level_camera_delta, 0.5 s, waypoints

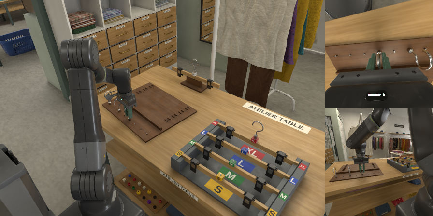R -210 786 1017, 0 100 0, -64 0 77, 17. Base. Camera 834, -3 59 80, 100 5 0

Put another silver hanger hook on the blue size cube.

R501489499500500500483
